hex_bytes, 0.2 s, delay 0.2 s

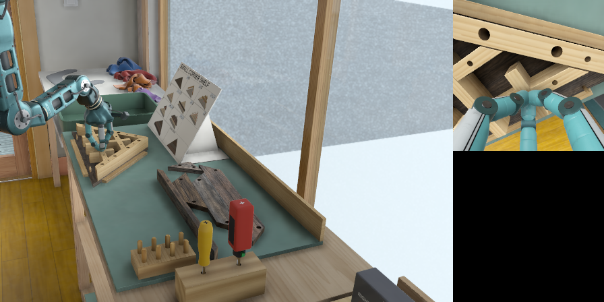R -398 649 1520, 1 100 2, -62 3 -79, 0, tips 0 -6 152, 6 3 152, -6 3 152. Base. Camera 725, 2 39 92, 100 -4 0

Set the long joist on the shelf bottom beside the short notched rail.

8337FC7688007E3863CBA800800800800800800800800800800800800
